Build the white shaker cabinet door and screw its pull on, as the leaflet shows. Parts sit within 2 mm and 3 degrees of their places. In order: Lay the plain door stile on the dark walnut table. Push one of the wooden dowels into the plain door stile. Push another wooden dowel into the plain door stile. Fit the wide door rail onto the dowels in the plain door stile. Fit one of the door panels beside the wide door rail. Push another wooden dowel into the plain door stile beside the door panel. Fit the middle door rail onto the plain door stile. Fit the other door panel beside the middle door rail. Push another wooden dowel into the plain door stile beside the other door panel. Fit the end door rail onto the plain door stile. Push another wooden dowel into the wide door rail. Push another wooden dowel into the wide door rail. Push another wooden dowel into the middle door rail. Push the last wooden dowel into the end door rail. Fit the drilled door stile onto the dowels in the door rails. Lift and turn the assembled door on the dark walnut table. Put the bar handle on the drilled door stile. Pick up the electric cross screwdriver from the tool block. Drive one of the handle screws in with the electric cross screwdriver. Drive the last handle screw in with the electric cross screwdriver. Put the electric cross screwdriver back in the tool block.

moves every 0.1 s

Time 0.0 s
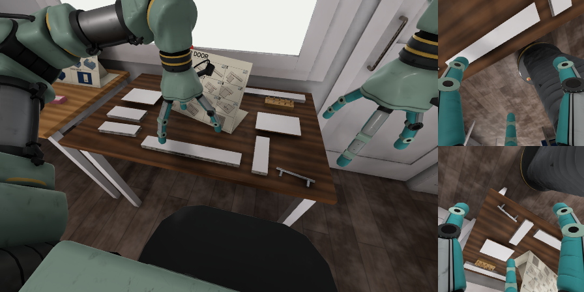C548 R571561310500600500403500522142t500418647i571541647m429541647e625527273 L479573335500600500597500478142t500582647i571459647m429459647e411528325 E513548

R500499499 L500499499t500499500i499501500m501500500
L501502498500504500500t500491500i492505500m508505500
L503507497500509500500t500488500i490506500m510506500
L507515495500518500500t500489500i490505500m510506500
L510524494500527500500t500492500i491505500m509505500
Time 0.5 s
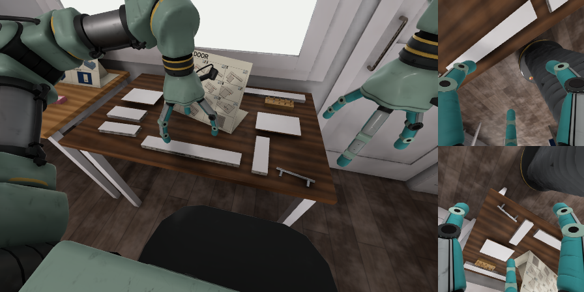C548 R571561310500600500403500522142t500418647i571541647m429541647e625527273 L480575334500600500594500467122t500569647i560465647m440465647e411528326 E513548

L513531492500535500500t500494500i490505500m510506500
L515535492500540500500t500495500i492505500m508505500
L516536491500542500500t500495500i497502500m503502500
L516537491500543500500t500494500i498502500m502501500
L516537491500543499500t500498501i491505500m509505500
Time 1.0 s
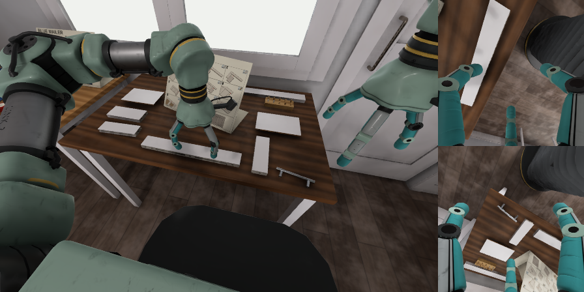C548 R571561310500600500403500522142t500418647i571541647m429541647e625527273 L486589331499600500564500423103t500560647i551471647m449471647e416534329 E513548

L516538490500543499500t500500499i498501500m502501500
L516538491500543499500t500499500i497501500m503501500
L516537491500543500500t500497500i503498500m497498500
L516537491500542500500t500498500
L516535491500541500500
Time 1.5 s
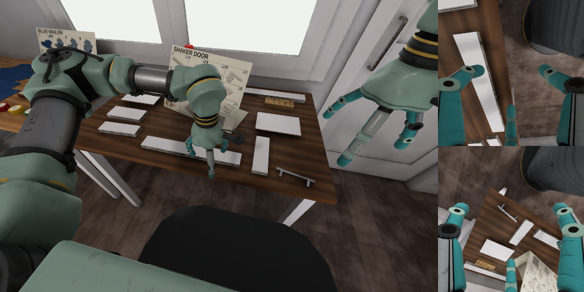C548 R571561310500600500403500522142t500418647i571541647m429541647e625527273 L493605328500600500511500401099t500558647i549471647m451471647e422540332 E513548

L514532492500536499500
L511525493500530499500
L507517495500520499500
hold
L501503498500505500500
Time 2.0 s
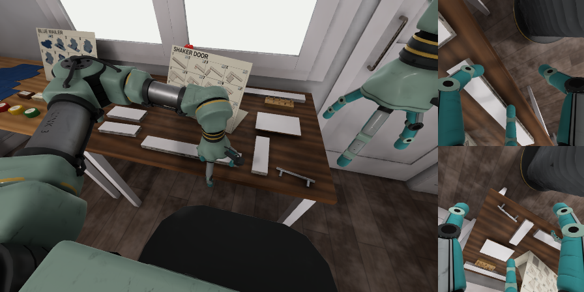C548 R571561310500600500403500522142t500418647i571541647m429541647e625527273 L496613326500600500478500403099t500558647i550471647m450471647e427544334 E513548

hold
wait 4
L499498499
L499497499
hold
hold
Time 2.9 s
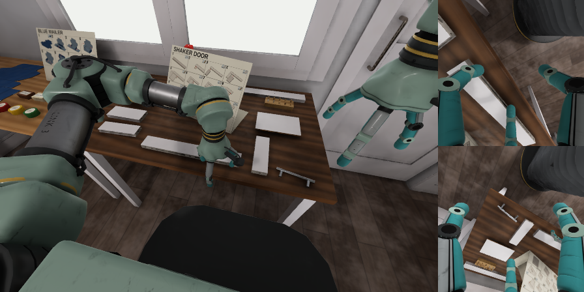C548 R571561310500600500403500522142t500418647i571541647m429541647e625527273 L496613326500600500477500403099t500558647i550471647m450471647e427544334 E513548

hold
hold
L499499499 B503503500
B510512499
B520524499
B529535498
